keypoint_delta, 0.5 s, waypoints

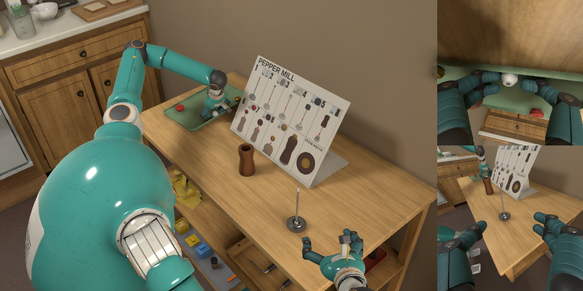R 189 802 597, -6 37 93, 100 0 6, 80, tips 0 -49 146, 12 48 147, -12 48 147. L -101 953 1360, -14 90 41, -78 15 -61, 31, tips 0 24 128, 12 -24 131, -12 -24 131. Base. Camera 960, -5 64 77, 100 8 0

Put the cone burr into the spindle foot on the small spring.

R500500500496500501505500501t500500500i500500500m500500500 L500502500512498509491502493t500498501i500508500m500509499 B500500500
